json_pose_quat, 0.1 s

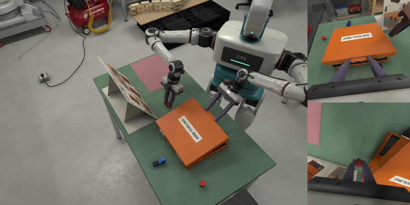R 414 -283 62, 24 -5 -97, 26 97 1, 26. L 389 -21 114, 53 -29 -79, -48 -88 0, 70. Base. Camera 1128 135 1087, -51 -37 -77, -53 84 -5
{"right": {"position": [0.414, -0.283, 0.062], "rotation": [0.125, 0.130, 0.984, -0.011], "gripper": 0.026}, "left": {"position": [0.389, -0.021, 0.114], "rotation": [0.080, 0.917, -0.236, 0.312], "gripper": 0.070}, "base": [0.000, 0.000, 0.000]}

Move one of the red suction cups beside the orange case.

{"right": {"position": [0.401, -0.280, 0.040], "rotation": [0.123, 0.118, 0.985, -0.013], "gripper": 0.001}, "left": {"position": [0.389, -0.020, 0.114], "rotation": [0.080, 0.917, -0.233, 0.313], "gripper": 0.062}}
